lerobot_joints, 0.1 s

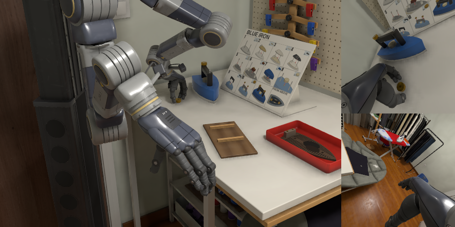R joints 41 4 19 127 22 -100 -31, 302 -420 1040, 0 0 -100, 94 -34 0, 96, tips 15 -12 123, 21 106 124, 4 106 125, -13 107 122, -28 104 102. L joints 8 54 143 105 8 -64 -103, 164 467 839, 0 0 -100, -44 -90 0, 38, tips 15 -20 124, 24 -73 125, 6 -73 125, -10 -40 66, -21 -39 59. Torso joints 717. Base. Camera 394 -1030 1441, -16 90 -41, 99 16 -4
{"right_j1.pos": 41.4, "right_j2.pos": 4.0, "right_j3.pos": 19.2, "right_j4.pos": 126.7, "right_j5.pos": 22.5, "right_j6.pos": -100.0, "right_j7.pos": -30.8, "right_grip.pos": 100, "right_thumb_x.pos": 14.9, "right_thumb_y.pos": -12.0, "right_thumb_z.pos": 123.1, "right_index_x.pos": 21.1, "right_index_y.pos": 105.6, "right_index_z.pos": 124.2, "right_middle_x.pos": 3.9, "right_middle_y.pos": 106.3, "right_middle_z.pos": 125.3, "right_ring_x.pos": -12.5, "right_ring_y.pos": 106.7, "right_ring_z.pos": 121.6, "right_little_x.pos": -28.2, "right_little_y.pos": 104.4, "right_little_z.pos": 102.2, "left_j1.pos": 7.8, "left_j2.pos": 54.2, "left_j3.pos": 143.3, "left_j4.pos": 104.9, "left_j5.pos": 8.3, "left_j6.pos": -63.5, "left_j7.pos": -102.8, "left_grip.pos": 39, "left_thumb_x.pos": 14.8, "left_thumb_y.pos": -20.3, "left_thumb_z.pos": 124.4, "left_index_x.pos": 23.9, "left_index_y.pos": -72.9, "left_index_z.pos": 125.2, "left_middle_x.pos": 6.0, "left_middle_y.pos": -72.9, "left_middle_z.pos": 125.1, "left_ring_x.pos": -9.7, "left_ring_y.pos": -40.0, "left_ring_z.pos": 66.0, "left_little_x.pos": -21.1, "left_little_y.pos": -39.0, "left_little_z.pos": 59.4, "t1.pos": 717.2, "forward.pos": 0.0, "left.pos": 0.0, "turn_left.pos": 0.0}

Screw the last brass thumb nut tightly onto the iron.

{"right_j1.pos": 41.4, "right_j2.pos": 4.0, "right_j3.pos": 19.2, "right_j4.pos": 126.7, "right_j5.pos": 22.5, "right_j6.pos": -100.0, "right_j7.pos": -30.8, "right_grip.pos": 100, "right_thumb_x.pos": 14.9, "right_thumb_y.pos": -12.0, "right_thumb_z.pos": 123.1, "right_index_x.pos": 21.1, "right_index_y.pos": 105.6, "right_index_z.pos": 124.3, "right_middle_x.pos": 3.9, "right_middle_y.pos": 106.3, "right_middle_z.pos": 125.3, "right_ring_x.pos": -12.6, "right_ring_y.pos": 106.7, "right_ring_z.pos": 121.6, "right_little_x.pos": -28.2, "right_little_y.pos": 104.3, "right_little_z.pos": 102.2, "left_j1.pos": 7.7, "left_j2.pos": 53.7, "left_j3.pos": 143.5, "left_j4.pos": 104.2, "left_j5.pos": 8.7, "left_j6.pos": -63.1, "left_j7.pos": -103.0, "left_grip.pos": 40, "left_thumb_x.pos": 14.7, "left_thumb_y.pos": -20.3, "left_thumb_z.pos": 124.4, "left_index_x.pos": 23.8, "left_index_y.pos": -73.4, "left_index_z.pos": 125.8, "left_middle_x.pos": 6.2, "left_middle_y.pos": -73.2, "left_middle_z.pos": 125.3, "left_ring_x.pos": -9.8, "left_ring_y.pos": -40.2, "left_ring_z.pos": 65.7, "left_little_x.pos": -21.5, "left_little_y.pos": -39.1, "left_little_z.pos": 58.8, "t1.pos": 717.1, "forward.pos": 0.0, "left.pos": 0.0, "turn_left.pos": 0.0}
